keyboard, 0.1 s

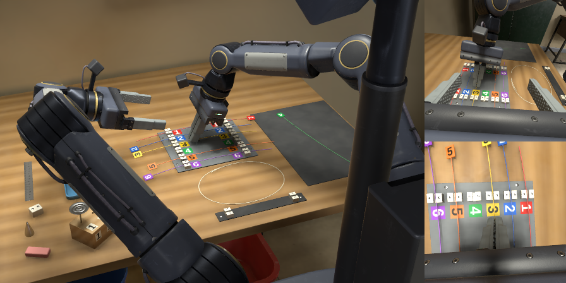R -52 788 1228, -38 93 -1, -36 -14 92, 1. L -139 668 1142, 89 31 33, 35 -1 -94, 110. Base. Camera 807, -1 55 84, 100 1 0

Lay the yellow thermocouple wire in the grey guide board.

R> d1 z15
